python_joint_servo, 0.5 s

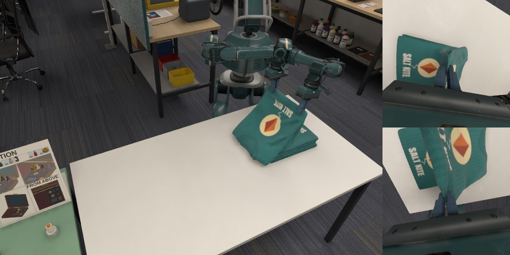R joints 112 -9 -83 76 -73 96 -126, 377 140 265, 6 4 -100, 55 -84 0, 8. L joints 99 48 -74 85 92 -96 73, 548 253 263, 25 -15 -96, 52 -81 26, 7. Torso joints 291. Base. Camera 1656 -120 1084, -74 -10 -66, -13 99 -1
right.servo_j([1.957, -0.151, -1.454, 1.322, -1.274, 1.672, -2.205])
right.gripper.move(0.008)
left.servo_j([1.724, 0.830, -1.296, 1.489, 1.608, -1.672, 1.270])
left.gripper.move(0.007)
torso.move(0.291)
base.move(0.000, 0.000, 0.000)

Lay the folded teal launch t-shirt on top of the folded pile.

right.servo_j([1.957, -0.204, -1.479, 1.345, -1.294, 1.593, -2.140])
right.gripper.move(0.004)
left.servo_j([1.714, 0.925, -1.326, 1.571, 1.613, -1.655, 1.250])
left.gripper.move(0.004)
